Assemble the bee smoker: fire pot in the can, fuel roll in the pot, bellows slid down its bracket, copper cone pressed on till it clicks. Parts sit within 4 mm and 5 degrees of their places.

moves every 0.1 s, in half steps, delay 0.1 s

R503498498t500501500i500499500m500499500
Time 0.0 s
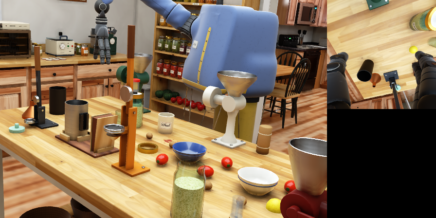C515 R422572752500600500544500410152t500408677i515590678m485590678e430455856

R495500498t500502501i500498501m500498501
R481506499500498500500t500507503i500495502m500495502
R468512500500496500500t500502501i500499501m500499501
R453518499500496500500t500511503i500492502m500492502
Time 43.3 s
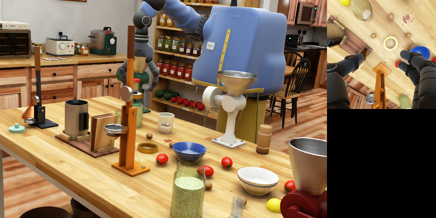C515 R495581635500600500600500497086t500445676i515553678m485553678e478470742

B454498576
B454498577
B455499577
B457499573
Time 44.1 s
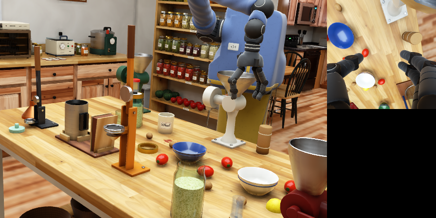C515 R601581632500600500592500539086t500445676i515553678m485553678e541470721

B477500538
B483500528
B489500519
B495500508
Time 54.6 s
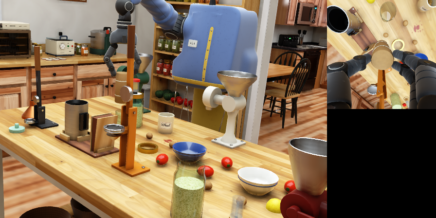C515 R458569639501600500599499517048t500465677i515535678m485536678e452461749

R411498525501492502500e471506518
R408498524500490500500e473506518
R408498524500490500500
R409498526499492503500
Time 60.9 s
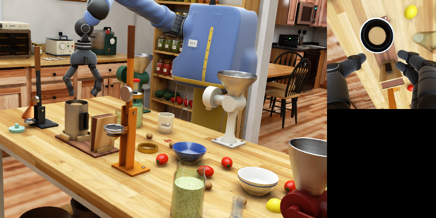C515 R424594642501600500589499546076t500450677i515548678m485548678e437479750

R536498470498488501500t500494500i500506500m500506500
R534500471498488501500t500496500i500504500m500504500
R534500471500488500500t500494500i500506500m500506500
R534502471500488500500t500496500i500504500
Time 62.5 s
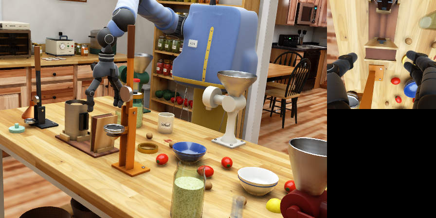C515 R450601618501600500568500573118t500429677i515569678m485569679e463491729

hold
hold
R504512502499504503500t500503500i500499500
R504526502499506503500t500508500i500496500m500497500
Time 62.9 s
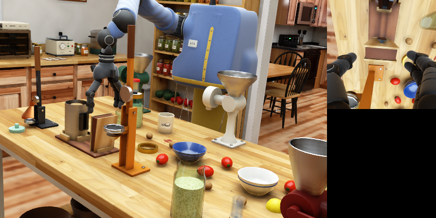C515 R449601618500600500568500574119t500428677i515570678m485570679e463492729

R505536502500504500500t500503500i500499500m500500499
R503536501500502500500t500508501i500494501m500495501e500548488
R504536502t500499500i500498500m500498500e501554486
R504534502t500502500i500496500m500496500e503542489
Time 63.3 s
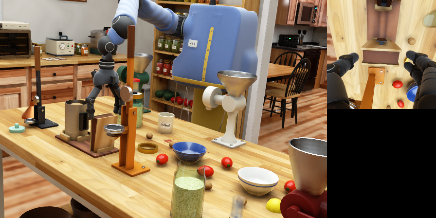C515 R450611618500600500570500572107t500436678i515565679m485566679e461499728

R502526503t500509500i500491500m500491500
R502518503t500500499i500499500m500499500
R503508501t500496499i500503499m500502499
hold
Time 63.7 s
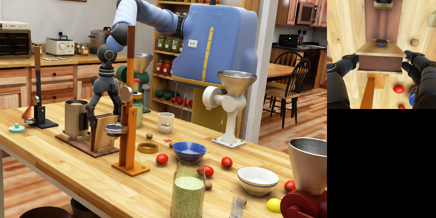C515 R450615618500600500570500572101t500438677i515561679m485562679e461502727

hold
Rt500505500i500495500m500496500
Rt500507500m500494500
Ri500494500m500494500
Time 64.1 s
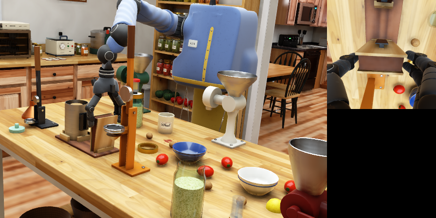C515 R450616618500600500570500572104t500436677i515563678m485563678e461502727

Rt500502500i500494500m500494500
Ri500494500m500494500
Rt500501500i500494500m500499500
Rt500503500i500495500
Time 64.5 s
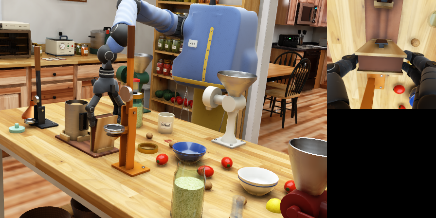C515 R450616618500600500570500572094t500439677i515556678m485557678e461502727

Rt500504500m500496500
Rt500516500i500488500m500486500
Rt500527497i500479498m500477498
Rt500531496i500476498m500475498
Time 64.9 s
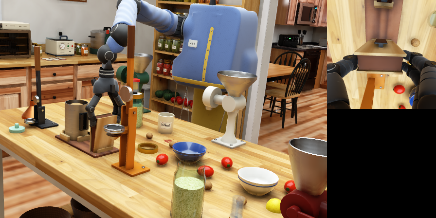C515 R450616618500600500570500572090t500442677i515553678m485556678e461502727

Rt500533495i500475497m500473497
Ri500475497m500472497
hold
Ri500476497
R504494502
R504482502
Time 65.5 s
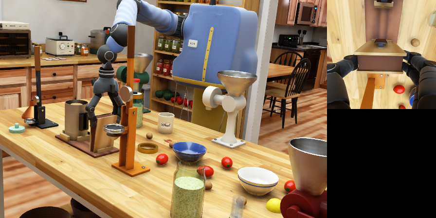C515 R450615618500600500570500572088t500443676i515551678m485556678e461502727

R502466503
R502446503
R501428506
R493418516
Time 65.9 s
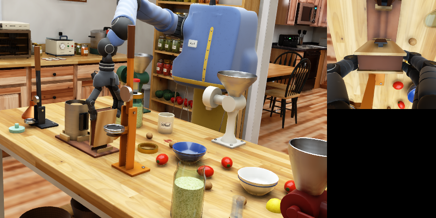C515 R449602619500600500570501572088t500443676i515551678m485556678e461495729

R482416524
R465432540
R453454554
R449476556
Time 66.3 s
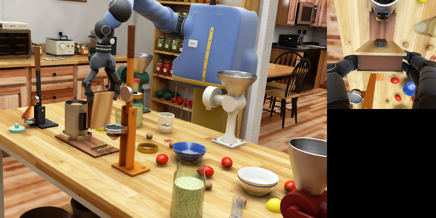C515 R442590627499600499570501572088t500443676i515551678m485556678e452484737

R459490549
R473496534
R487496521
R497496511
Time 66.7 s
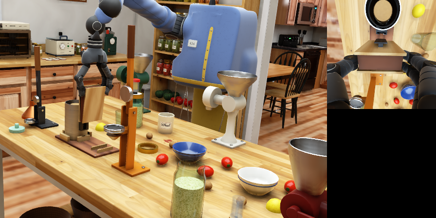C515 R434590634500600500570500572088t500443676i515551678m485555678e444481744

hold
hold
hold
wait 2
R502498503500502500500
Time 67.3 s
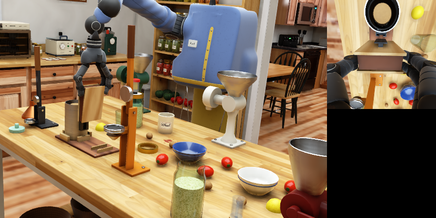C515 R434590635500600500570500572088t500443676i515551678m485555678e443481744

R498502505
R495502507501504502500
R497502506
R498504505500502500500
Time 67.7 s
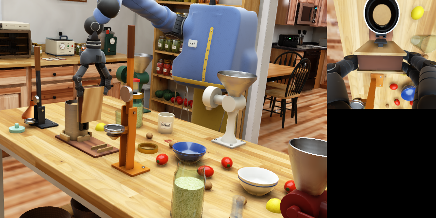C515 R432591636499600500571500570088t500443676i515551678m485555678e442482745

R498504505500502500500
R498504504
R499504503
R502506503
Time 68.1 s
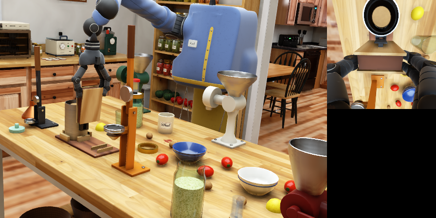C515 R431593637500600500572500569088t500443676i515551678m485555678e441483745

R504506502
R503506501
R503506501
R503506501
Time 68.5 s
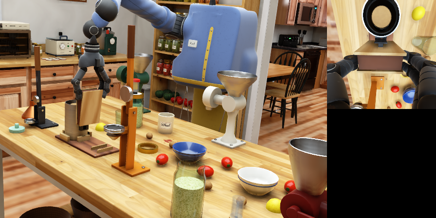C515 R431595637500600500572500569088t500443676i515551678m485555678e441484745

R504506502
hold
hold
R503496501500502500500
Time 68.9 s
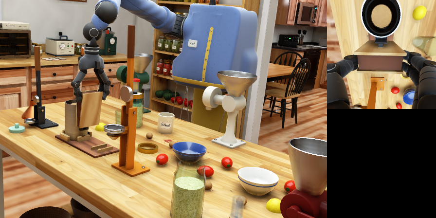C515 R431596637500600500572500570088t500443676i515551678m485555678e440485745

hold
R503498501
R503508501
R504520502
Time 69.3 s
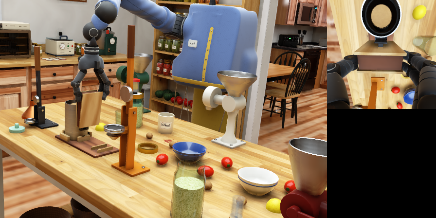C515 R431597637500600500572500569088t500443676i515551678m485555678e440486745

R504528502
R501532502501500502500
R501532502
R503530501e506524487
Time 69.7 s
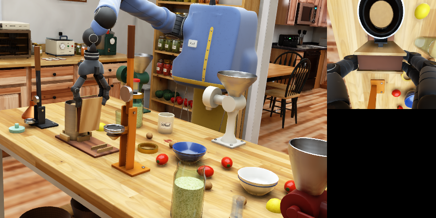C515 R431604637499600501572500569088t500443676i515551678m485555678e440490743

R504526502
R505522502
R504516502
R503510501
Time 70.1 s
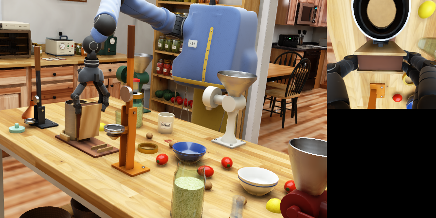C515 R431611637499600501572500569088t500443676i515551678m485555678e439493743

hold
R503498501
hold
hold
Rt500524497i500482498m500479498
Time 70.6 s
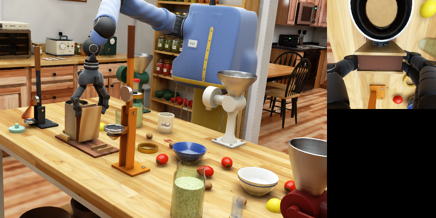C515 R431612637499600501572500569091t500441676i515553678m485557678e439493743

Rt500508500i500494500m500493500
Rt500499500i500501500m500501500
Rt500498500i500502500m500502500
Rt500497500i500503500m500503500
Rt500496500i500504500m500504500
Rt500490500i500515500m500510500
Rt500493500i500516499m500508500
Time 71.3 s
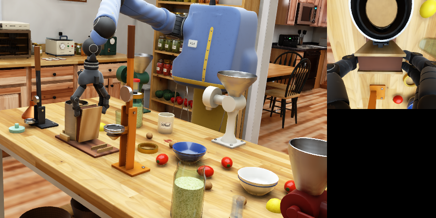C515 R431612637499600501572500569102t500436677i515558678m485562678e439493743

Ri500510500m500505500
Ri500502500m500501500
Ri500498500
hold
hold
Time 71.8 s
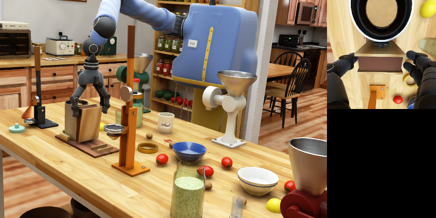C515 R431612637499600501572500569112t500432676i515567678m485567678e439493743

hold
R504482502
R504462502
R502436503
R496422514499500498500t500503500i500497500m500497500
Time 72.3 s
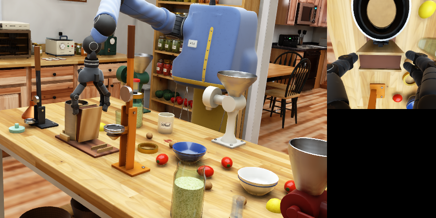C515 R431604637499600501572500569112t500432676i515567678m485567678e440489744

R479432549t500506501i500495501m500495501
R461452586t500503500i500497500m500497500
R451474604t500503500i500496500m500496500e430468583
R450490606i500496500m500496500e432476587
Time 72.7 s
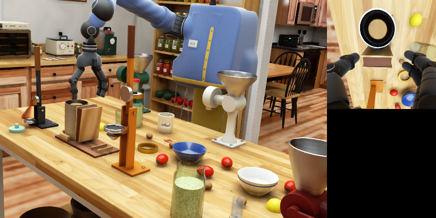C515 R424594650499600500572501569104t500436677i515563678m485563678e426478760

R453498605t500502500i500495500m500495500e435488585
R455502604t500503500i500495500m500495500e438494586
R452502605t500503500i500495500m500495500e442496588
R452502605t500507500i500495500m500495500e448498587
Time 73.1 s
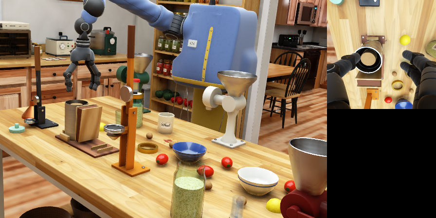C515 R413594673500600499572501569096t500439677i515557678m485558678e411475781

R452502605t500503500i500495500m500495500e452500589
R452504605t500506500i500495500m500495500e455504590
R451502604t500502500i500495500m500495500e461504589
R447504601t500506500i500495500m500495500e464506587
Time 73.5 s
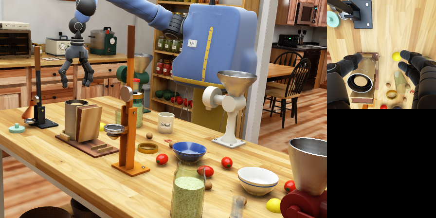C515 R401595696500600499572501569085t500444677i515552678m485552678e401474804

R445502589i500495500m500495500e471506579
R438502581t500505500i500495500m500495500
R431500569t500505500i500495500m500495500
R422498558t500505500i500495500m500495500
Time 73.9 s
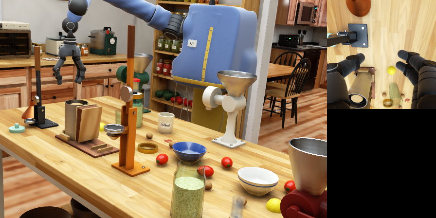C515 R385597717500600500572500569073t500450677i515545678m485546678e395475821

R414498542t500505500i500495500m500495500e484524532
R407500530t500505500i500495500m500495500
R399504513501500502500t500505500i500495500m500495500
R394508500t500505500i500495500m500495500
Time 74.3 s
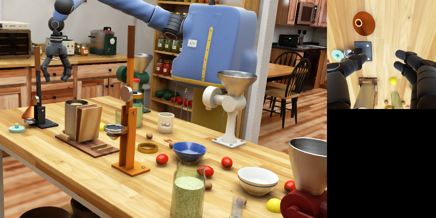C515 R366597724501600500572499569062t500456677i515541678m485541678e392480825

R400530497t500505500i500495500m500495500
R411552497t500505500i500495500m500495500
R441570497t500505500e485572469
R469574499t500507499i500495499m500495499e479588487
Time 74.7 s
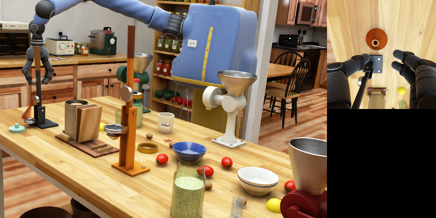C515 R344609723501600501572499569049t500462677i515534678m485534678e390490817

R489560501t500502500i500499500m500499500e484568493
R500536500e492542493
R506512499e497520495
Ri500501500m500501500e501508493
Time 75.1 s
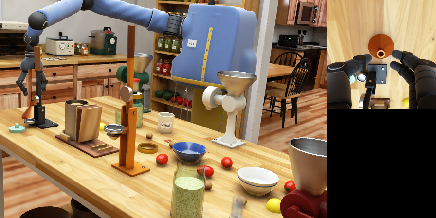C515 R341618724500600501572499569045t500465677i515533678m485533678e388498817

hold
hold
R501516497t500501500i500499500m500499500
R499532494t500505499i500496499m500496499
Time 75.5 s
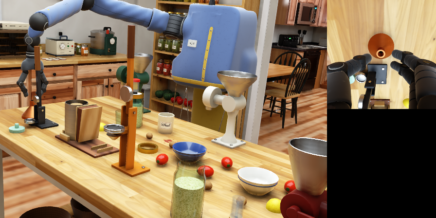C515 R342619723500600500572500569046t500465677i515534678m485534678e388499817

R499540494t500504500i500497500m500497500
R501540497498500501500t500506499i500495499m500495499e494544490
R503534501t500514496i500489498m500489498
R504524502t500502500i500498500m500498500
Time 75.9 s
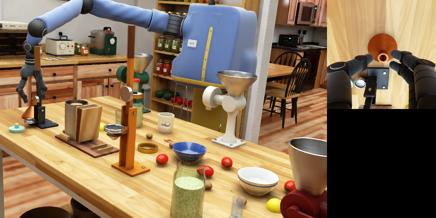C515 R341629722500600500572500569036t500470676i515529677m485529677e387506815

R504510500t500509498i500493499m500493499
Rt500494502i500504501m500504501
Ri500503501m500503501
Rt500500502i500498501m500498501
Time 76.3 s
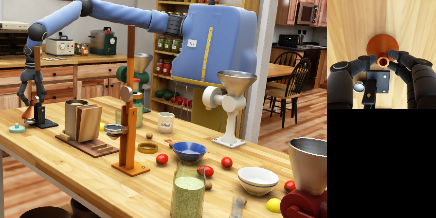C515 R341631722500600500572500569027t500475675i515525677m485525677e387507815

Rt500503501i500497501m500497501
Ri500496500m500496500
Rt500505500i500495500m500495500
Rt500505500i500495500m500495500
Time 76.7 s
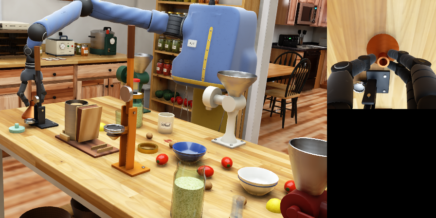C515 R341631722500600500572500569024t500476677i515523678m485523678e387507815

Rt500505500i500495500m500495500
Rt500502500i500501500m500495500
Rt500499500m500495500
Rt500511496i500491497m500493497
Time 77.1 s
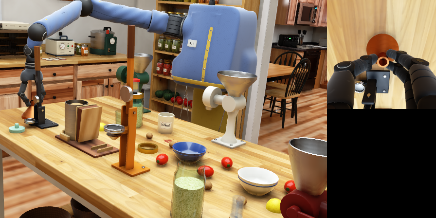C515 R341631722500600500572500569018t500479677i515521678m485518679e387507815

Rt500520491i500484494m500487494
Rt500515494i500488496m500491496
Rt500515494i500487496m500490496
Rt500518492i500485495m500488495
Rt500519491i500484494m500487494
hold
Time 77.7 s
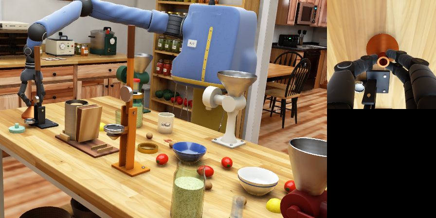C515 R341631722500600500572500569014t500482676i515520678m485517677e387507815

R503494501t500519492
R503482501m500487495
R503464501
R503438501
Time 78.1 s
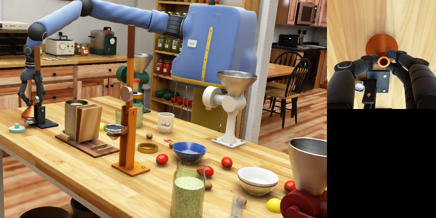C515 R341629722500600500572500569013t500483676i515520678m485516677e387505816

R503418501
R505402502t500521490i500481492m500485494
R505394502t500523489i500478491m500483493e512452493
R510392501t500526487i500476490m500481492
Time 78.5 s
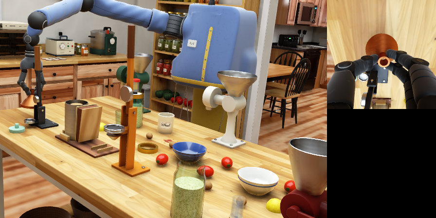C515 R341611722500600499572501569013t500483676i515520678m485516677e388495819

R519396501
R532400505502500499500
R550408506e513454506
R571426508e517442513
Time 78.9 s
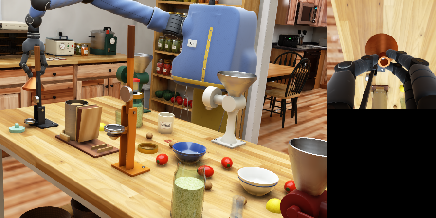C515 R346589723500600499572501569012t500483675i515520678m485516677e391483823

R588450510e514454520
R601472507e505478520
R604490501e500494512
R600496482e503498489
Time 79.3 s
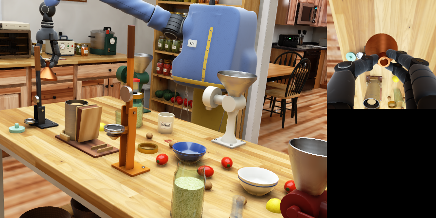C515 R366580724499600499572501569012t500483675i515520678m485516677e392476829

R596498462e508496466
R588498441e522474442
R580498430e528472424
R569496419e526490416
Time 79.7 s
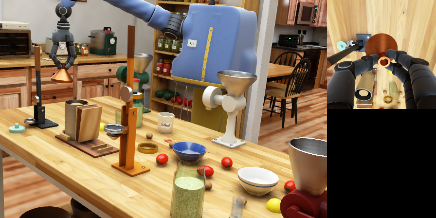C515 R385580715499600500572500569012t500483675i515520678m485516677e397470819

R557498415e524504413
R548498411e527508409
R546498407e532508406
R545496405
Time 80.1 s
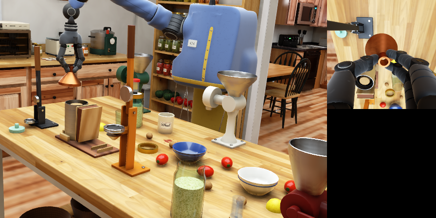C515 R397580695500600501572500569012t500483675i515520678m485516677e404470799

R546496407
R546496407
R544496406
R545498405
